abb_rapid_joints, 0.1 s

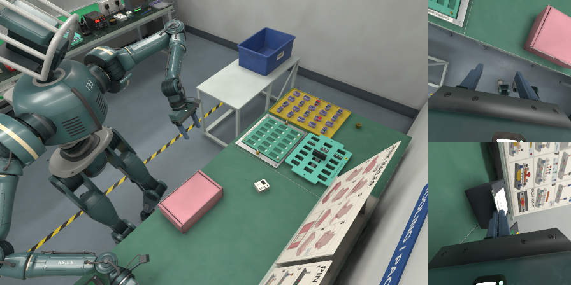R joints 36 55 -63 90 -28 -42 12, 613 -379 884, 95 -19 -26, 25 -5 97, 1. L joints 110 66 -120 135 70 -67 65, 388 234 968, 33 -4 -94, -14 -99 0, 70. Torso joints 420. Base. Camera 864 -404 1755, -34 58 -74, 89 45 -6
T_ROB_R: MoveAbsJ [35.8,55.2,-62.5,89.6,-27.6,-41.5,11.6], vmax, fine, tool0;
T_ROB_R: g_MoveTo 0.6;
T_ROB_L: MoveAbsJ [110.2,65.6,-119.7,134.7,69.9,-67.3,64.9], vmax, fine, tool0;
T_ROB_L: g_MoveTo 69.6;
Set_torso [419.8];
Set_base [0.0,0.0,0.0];

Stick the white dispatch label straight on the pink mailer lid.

T_ROB_R: MoveAbsJ [35.6,55.1,-62.7,89.4,-27.9,-41.5,11.7], vmax, fine, tool0;
T_ROB_R: g_MoveTo 0.0;
T_ROB_L: MoveAbsJ [110.2,65.5,-119.6,134.6,70.0,-67.3,64.9], vmax, fine, tool0;
